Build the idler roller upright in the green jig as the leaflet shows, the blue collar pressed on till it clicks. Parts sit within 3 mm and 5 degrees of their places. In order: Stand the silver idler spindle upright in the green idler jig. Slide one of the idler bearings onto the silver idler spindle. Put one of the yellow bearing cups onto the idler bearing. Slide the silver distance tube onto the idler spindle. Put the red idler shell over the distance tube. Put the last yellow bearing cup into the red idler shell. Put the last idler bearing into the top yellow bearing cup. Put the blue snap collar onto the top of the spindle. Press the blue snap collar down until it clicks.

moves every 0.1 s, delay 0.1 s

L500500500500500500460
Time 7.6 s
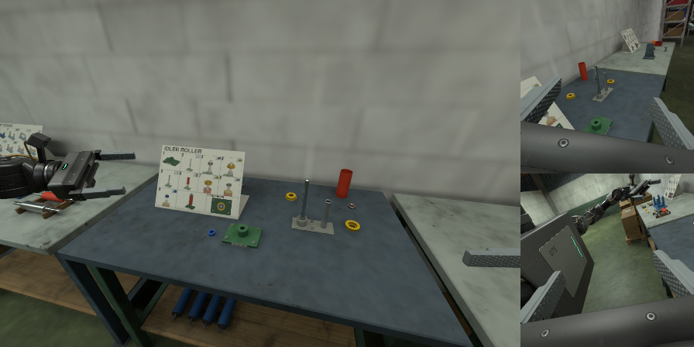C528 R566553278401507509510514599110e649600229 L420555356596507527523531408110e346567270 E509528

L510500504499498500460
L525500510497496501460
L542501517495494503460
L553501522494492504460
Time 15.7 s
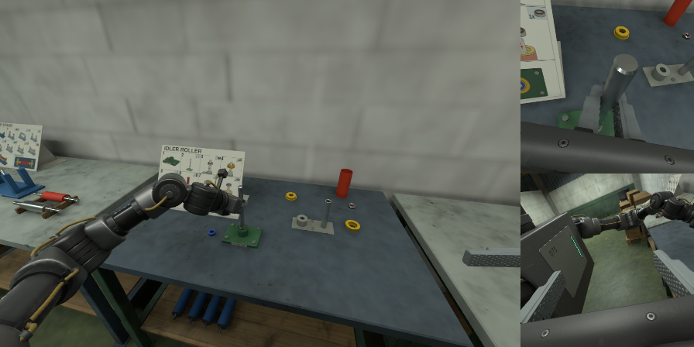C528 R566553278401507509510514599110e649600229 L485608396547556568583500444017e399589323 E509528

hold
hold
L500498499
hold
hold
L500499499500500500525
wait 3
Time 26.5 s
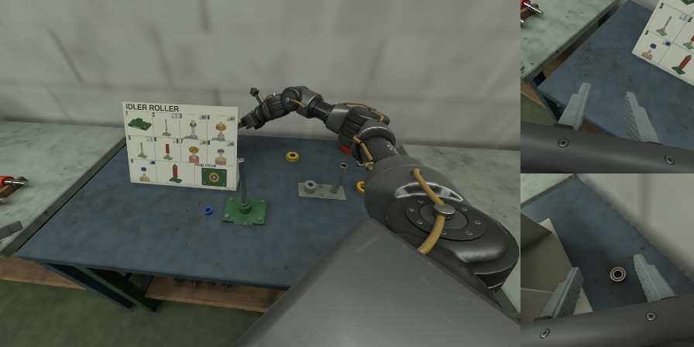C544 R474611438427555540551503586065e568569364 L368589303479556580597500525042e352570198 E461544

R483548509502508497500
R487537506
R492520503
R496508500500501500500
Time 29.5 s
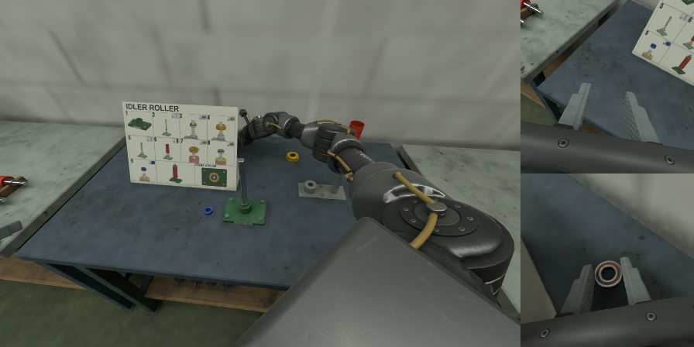C544 R466629445434557549560500580034e551580363 L368589303479556580597500525042e353570198 E461544

R553464504500512500500
R556468501500513500500
R556470497500514500500
R553470489500514500500
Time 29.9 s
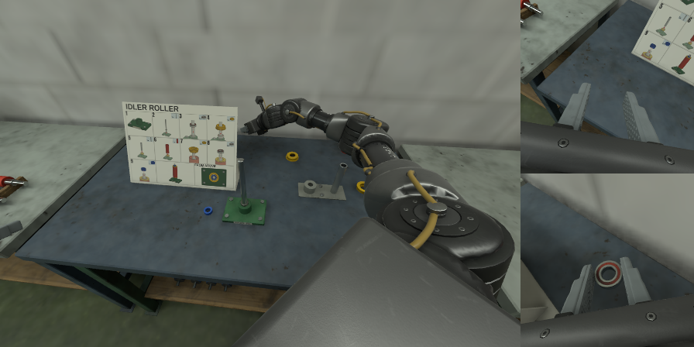C544 R486616445443557559572500569034e569574362 L368589303479556580597500525042e352570198 E461544

R550469481500515500500
R546471470500515500500
R541474462500515500500
R536477456499514500500
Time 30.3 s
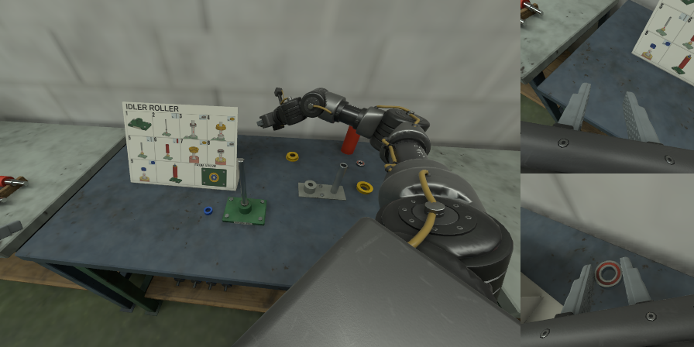C544 R504605437455556570584500554034e587568357 L368589303479556580597500525042e352570198 E461544

R530479452499513500500
R524482456499511500500
R518487464500509499500
R512492477500506499500
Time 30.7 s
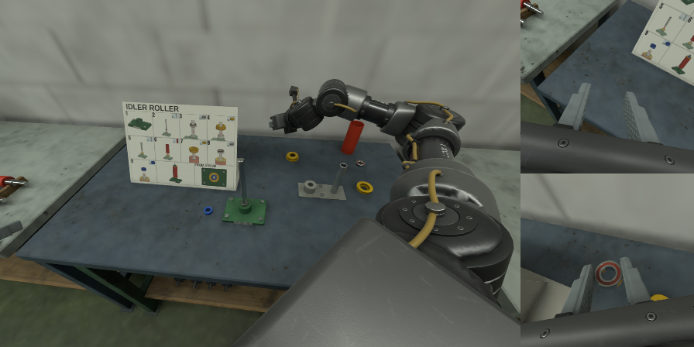C544 R516597420467556576592501540034e599562351 L368589303479556580597500525042e352570198 E461544

hold
R501500497499501500500
hold
hold
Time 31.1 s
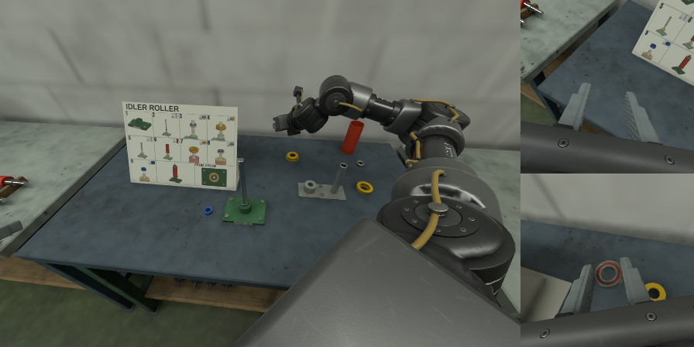C544 R518595416470557577593500536034e600560350 L368589303479556580597500525042e352570198 E461544

B500500499
B498500493
B496500480
R502499500 B493500465
R504499500 L503499501 B490500453
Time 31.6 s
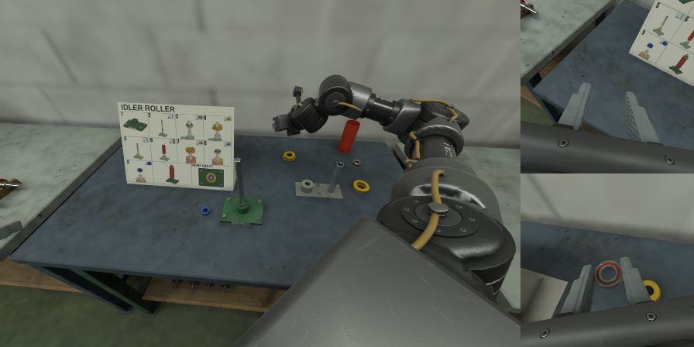C544 R518595416470557577593500536034e601560351 L368590303479556580597500525042e353570198 E461544

B487501443
R503500499 B486501436
L501499500 B485501431
B485501429
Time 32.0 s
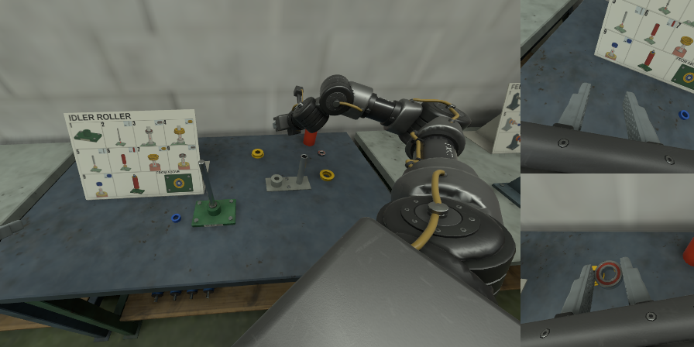C544 R518595416470557577593500536034e600560350 L368589303479556580597500525042e352570198 E461544

R500499499500501500500 B485501429
B486501433
R500499500 B488501440
B491501450
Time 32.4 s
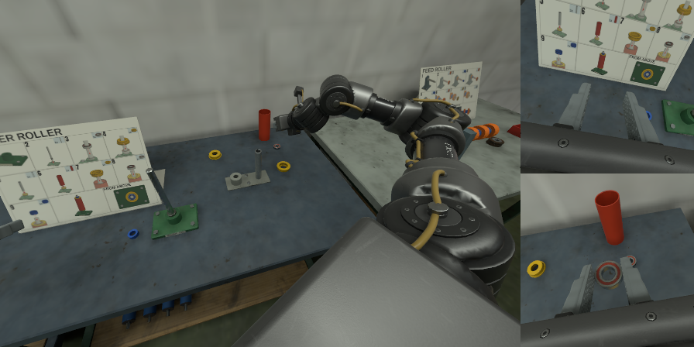C544 R519595416471557577594500535034e600560350 L368589303479556580597500525042e352570199 E461544

R497500500 L498500499 B493500462
L498501499 B496500475
R497500500 L498500498 B499500488
R497499500
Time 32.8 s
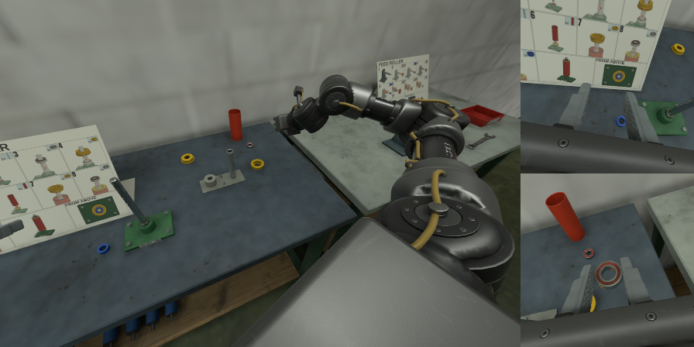C544 R518595416471557577594500535034e600560351 L368589303479556580597500525042e352570199 E461544

L498501499
hold
R501500500
hold
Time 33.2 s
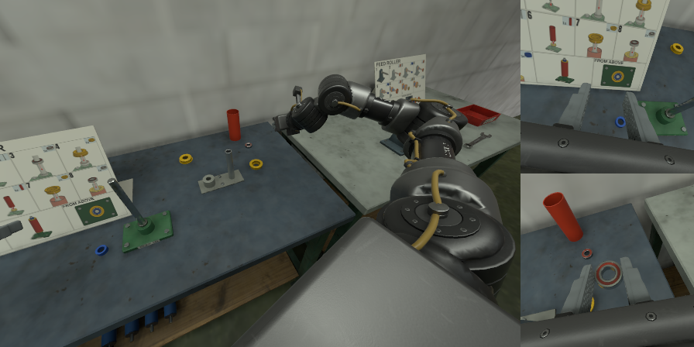C544 R518595416471557577594500535034e600560351 L368589303479556580597500525042e353570198 E461544

R501500500500499500500
hold
hold
hold
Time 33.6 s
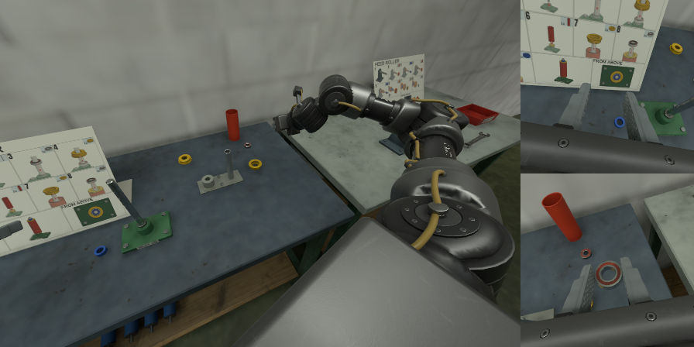C544 R518595416470557577593500536034e600560351 L368589303479556580597500525042e352570198 E461544

R498499498500499500500
R486497489500495500500
R471494478500490500500
R458492468500486500500
R450490463500483500500
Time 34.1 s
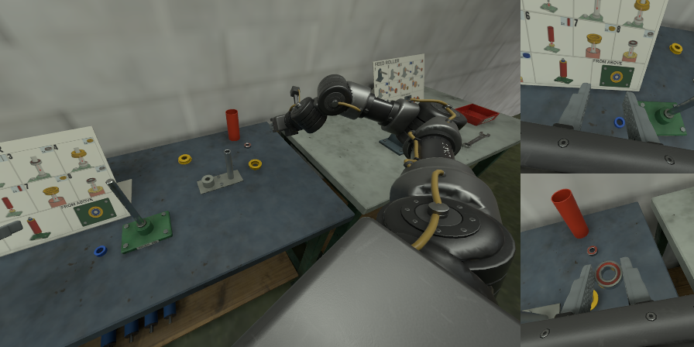C544 R513595412466557575591500541034e598560352 L368589303479556580597500525042e352570198 E461544

R447489461500482500500
R447489460500482500500
R448490459500482500500
R448490459500482500500
